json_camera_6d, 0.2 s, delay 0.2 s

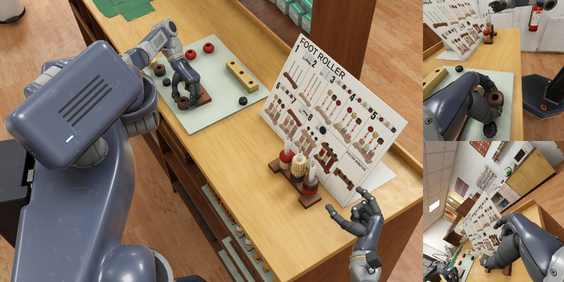R 318 140 1069, -49 -65 59, 87 -44 24, 50, tips 15 3 124, 15 91 125, 6 44 75, -10 40 66, -21 39 60. L -96 -135 1517, -16 89 42, -87 -33 38, 34, tips 16 -25 124, 23 -74 125, 6 -74 125, -10 -40 62, -21 -39 56. Base. Camera 1972, -10 -62 -78
{"right": {"position": [0.318, 0.140, 1.069], "rotation": [-0.099, -0.625, -0.774, 0.867, -0.436, 0.241], "gripper": 0.050, "thumb": [0.015, 0.003, 0.124], "index": [0.015, 0.091, 0.125], "middle": [0.006, 0.044, 0.075], "ring": [-0.010, 0.040, 0.066], "little": [-0.021, 0.039, 0.060]}, "left": {"position": [-0.096, -0.135, 1.517], "rotation": [-0.475, 0.303, -0.826, -0.865, -0.332, 0.376], "gripper": 0.034, "thumb": [0.016, -0.025, 0.124], "index": [0.023, -0.074, 0.125], "middle": [0.006, -0.074, 0.125], "ring": [-0.010, -0.040, 0.062], "little": [-0.021, -0.039, 0.056]}, "base": [0.000, 0.000, 0.000]}

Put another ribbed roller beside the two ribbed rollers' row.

{"right": {"position": [0.318, 0.140, 1.069], "rotation": [-0.099, -0.625, -0.774, 0.867, -0.436, 0.241], "gripper": 0.050, "thumb": [0.015, 0.003, 0.124], "index": [0.016, 0.091, 0.125], "middle": [0.006, 0.043, 0.075], "ring": [-0.010, 0.040, 0.067], "little": [-0.021, 0.039, 0.059]}, "left": {"position": [-0.076, -0.152, 1.457], "rotation": [-0.510, 0.290, -0.810, -0.840, -0.371, 0.396], "gripper": 0.020, "thumb": [0.017, -0.047, 0.117], "index": [0.022, -0.061, 0.123], "middle": [0.006, -0.062, 0.122], "ring": [-0.010, -0.040, 0.058], "little": [-0.021, -0.039, 0.053]}, "base": [0.000, 0.000, 0.000]}
